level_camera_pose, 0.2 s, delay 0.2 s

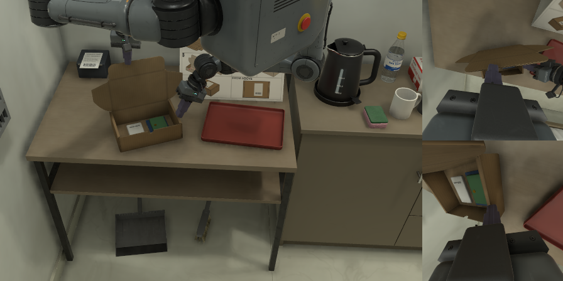R -96 1120 1345, -45 88 -16, 82 48 30, 0. L -267 909 1371, -6 98 17, 100 6 1, 0. Base. Camera 1202, 1 68 73, 100 -2 0
R476780586455588484582548530000 L433727593494598517600506501000 B500500500

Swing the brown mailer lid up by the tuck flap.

R476781586456588484583547530000 L435730587494598516600506501000
